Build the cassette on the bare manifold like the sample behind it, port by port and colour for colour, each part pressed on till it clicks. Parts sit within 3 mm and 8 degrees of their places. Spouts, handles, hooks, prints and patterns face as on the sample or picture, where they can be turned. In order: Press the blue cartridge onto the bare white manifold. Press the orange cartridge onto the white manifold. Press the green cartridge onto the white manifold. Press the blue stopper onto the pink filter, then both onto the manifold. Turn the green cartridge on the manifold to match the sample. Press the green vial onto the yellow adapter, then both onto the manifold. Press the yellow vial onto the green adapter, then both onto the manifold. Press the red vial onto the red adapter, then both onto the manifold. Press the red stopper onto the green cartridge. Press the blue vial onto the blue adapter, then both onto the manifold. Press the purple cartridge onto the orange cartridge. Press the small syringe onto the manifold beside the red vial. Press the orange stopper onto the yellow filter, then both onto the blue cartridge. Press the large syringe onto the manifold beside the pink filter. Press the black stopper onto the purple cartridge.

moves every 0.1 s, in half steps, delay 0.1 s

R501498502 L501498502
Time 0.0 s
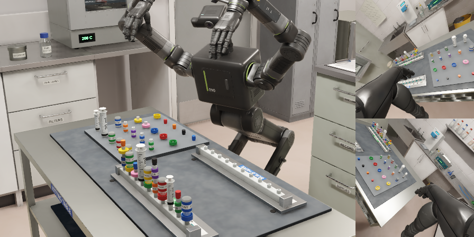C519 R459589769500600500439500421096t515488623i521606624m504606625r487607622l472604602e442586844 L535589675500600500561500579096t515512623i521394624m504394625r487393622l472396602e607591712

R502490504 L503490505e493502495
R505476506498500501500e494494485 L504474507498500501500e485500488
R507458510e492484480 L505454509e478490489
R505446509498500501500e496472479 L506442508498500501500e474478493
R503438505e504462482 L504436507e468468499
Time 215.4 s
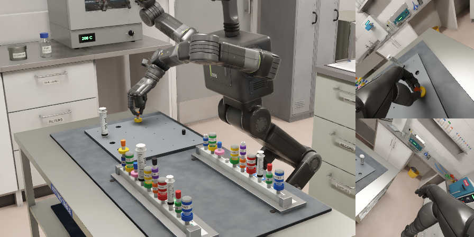C519 R432564804500600500413500450096t515488623i521606624m504606625r487607622l472604602e468579858 L457651709497600497582504557004t516464624i524443625m507446625r489458556l478458551e520582660

L517456480
L534454456500502500500
L550458432
L564462414500502500500e591488431
L568466409500502500500e603494429
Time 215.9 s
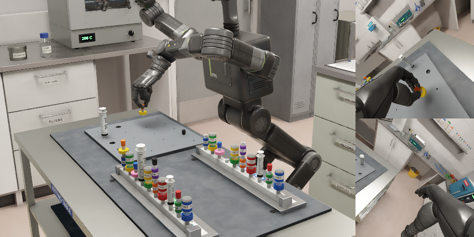C519 R432564804500600500413500450096t515488623i521606624m504606625r487607622l472604602e467579857 L466641697497600497583504556004t516464624i524443625m507446625r489458556l478458551e535577649

L570470408500504500500e612502434
L570470408e618510440
L569474406500502500500e620518450
L569476406500502500500e624526457
L569478406499504498500e624534466
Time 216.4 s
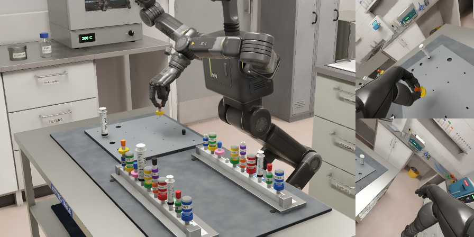C519 R432564804500600500413500450096t515488623i521606624m504606625r487607622l472604602e467579858 L481634675496600497584505554004t516464624i524443625m507446625r489458556l478458551e559579637

L569478406e622540476
L571480405500502500500
L569482406500502500500
L568484405500504500500
L568486405
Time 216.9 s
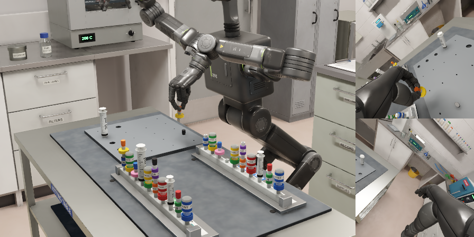C519 R432564804500600500413500450096t515488623i521606624m504606625r487607622l472604602e467579858 L501629649496600498586504551004t516464624i524443625m507446625r489458556l478458551e596594631

L568488405
L566492410497502499500
L558500421i498508497m499510495r500499500
L546506436500502500500
L528512459500502500500
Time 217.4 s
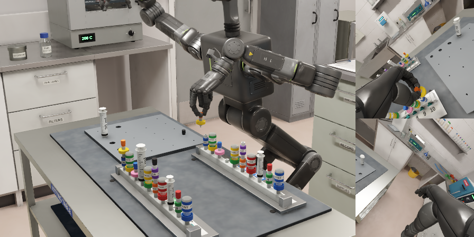C519 R432564804500600500413500450096t515488623i521606624m504606625r487607622l472604602e467579858 L517628628496600497586505550004t516464624i523443625m507446625r490457556l478458551e614607636

L514514479
L505510493
hold
hold
hold
hold
